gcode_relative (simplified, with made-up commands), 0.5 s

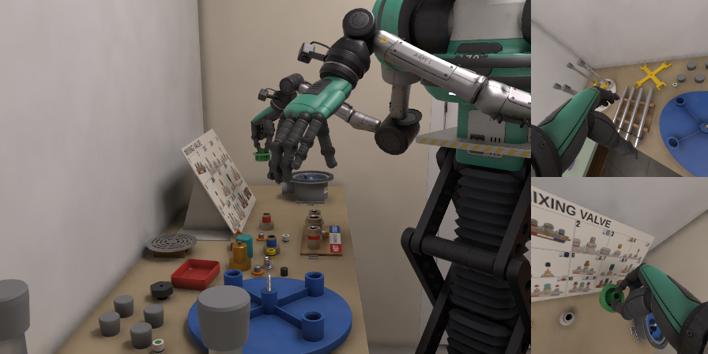R 51 -689 237, 1 0 -100, 12 -99 0, 5, tips 15 33 124, 16 62 125, 6 45 63, -10 43 56, -22 41 51. L 495 -40 344, 0 0 -100, -100 0 0, 96, tips 15 12 123, 21 -106 124, 4 -106 125, -13 -107 122, -28 -104 102. Base. Camera 1023 515 508, -61 -76 -23, -77 63 -2

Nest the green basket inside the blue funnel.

T1 G91 G1 X-113.8 Y-36.8 Z-18.9 A0.0 B0.0 C-6.0 S0.0
